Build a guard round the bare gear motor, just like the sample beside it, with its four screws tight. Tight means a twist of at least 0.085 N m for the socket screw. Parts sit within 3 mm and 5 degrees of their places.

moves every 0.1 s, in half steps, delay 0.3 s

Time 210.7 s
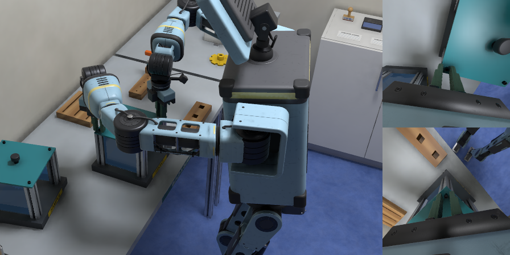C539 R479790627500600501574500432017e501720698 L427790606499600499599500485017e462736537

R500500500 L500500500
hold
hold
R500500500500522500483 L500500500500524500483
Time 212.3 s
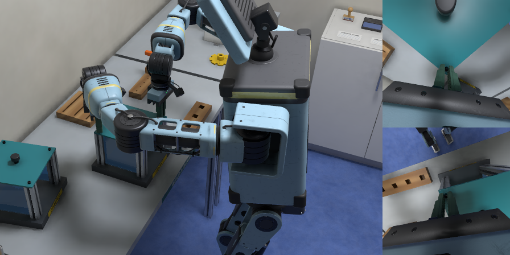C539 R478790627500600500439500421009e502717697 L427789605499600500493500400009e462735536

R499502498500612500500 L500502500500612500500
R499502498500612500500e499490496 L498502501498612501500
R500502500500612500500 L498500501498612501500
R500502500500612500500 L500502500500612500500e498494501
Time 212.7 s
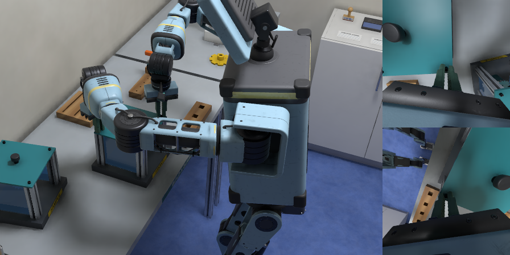C539 R479790627500600500400500492009e502716697 L427789605500600500422500438009e462735536

R500502500500612500500 L500502500500612500500
R499502498500612500500e499488496 L498502501500612500500
R498502501500612500500 L498502501500612500500
R498502501500612500500 L500502500500612500500
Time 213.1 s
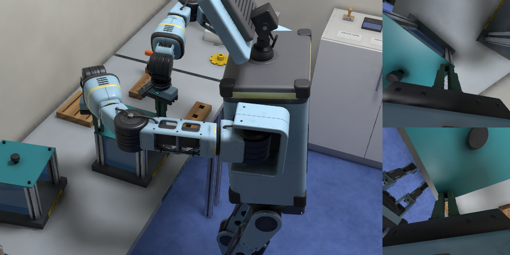C539 R479790626500600501435500576009e502714696 L427790605499600499404500526009e462735536

R498502501500612500500e500488497 L500502500500612500500e499496498
R499502498500612500500 L498502501500612500500
R497502500500612500500 L500502500500612500500
R498502501500612500500e502488496 L500502500500612500500
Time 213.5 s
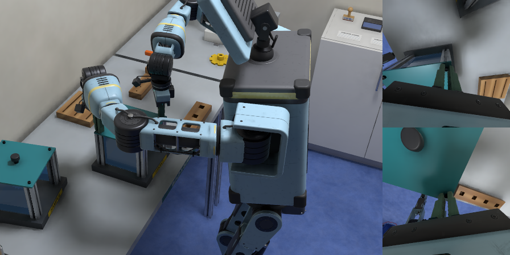C539 R479790626501600501512499599009e502711695 L427790605500600499455500589009e462735536

R498502501501612502500 L500502500500612500500
R498502501501612502500 L500502500500612500500
R498502501498608501500e502486496 L500502500500608500500e498496501
R498502501498590501500 L498502501500590500500
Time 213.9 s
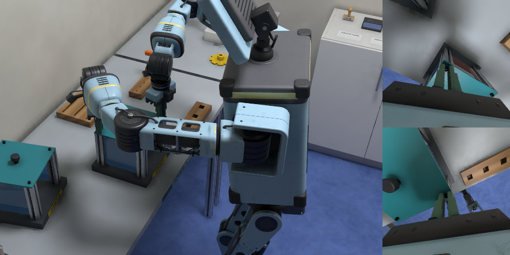C539 R479790626501600501581499558009e502708694 L427790605499600499535501594009e462735537

R500502500501562502515 L500502500500562500514
R500502500500512500508 L500502500500512500508
R498500501500464500500 L500500500500464500500
R498498501500424500500 L498500501500424500500
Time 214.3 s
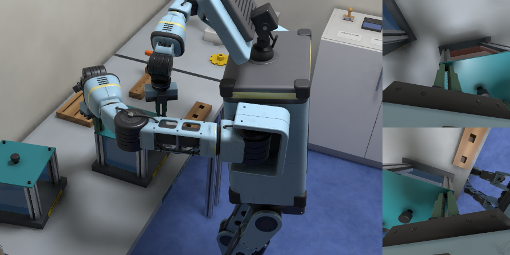C539 R479790626500600500600500507011e502706693 L427790605499600499579501561010e462734536

R500500500500400500500e500508503 L500500500500400500500e500496500
R500502500500388500500 L500500500500388500500
R500500500500388500500 L500500500500388500500
R500500500500388500500e498512504 L500500500500388500500
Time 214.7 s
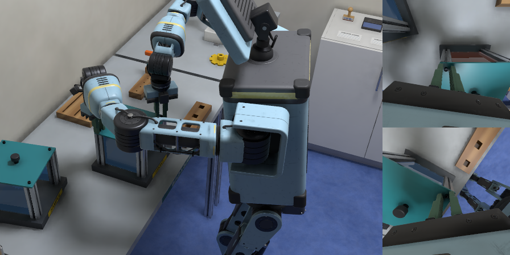C539 R478790627500600500585499552017e502708694 L427790606500600499542501591017e462735537

R500500500500388500500 L500500500501388502500e499496498
R500500500500388500500 L500500500501388502500
R500500500500390500500 L500500500500388500500
R500502500502388499500 L500504500499388498500
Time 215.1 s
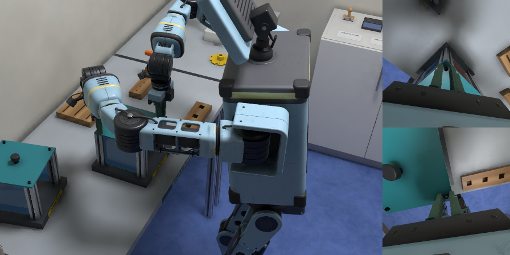C539 R478790627500600500518500598017e502710695 L427790605500600499461500592017e462735536

R500500500500388500500e498508501 L498500501500388500500e498498501
R500500500500388500500 L500500500500388500500
R500500500500388500500 L502500499500388500500
R500500500500388500500e498508501 L500500500500388500500e500498500
